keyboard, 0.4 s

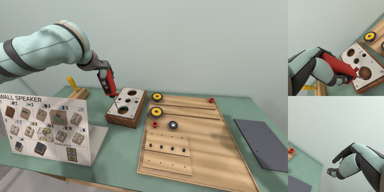R 528 207 238, 11 94 32, 32 -34 88, 9, tips 13 24 104, 13 55 106, 5 37 62. L -155 235 349, 0 100 0, -11 0 -99, 36, tips 14 -14 104, 18 -63 105, 4 -63 105. Base. Head 9 29. Camera 523, -2 67 74, 100 4 0

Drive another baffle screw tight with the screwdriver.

L> d37 r1 s11 e16 x15
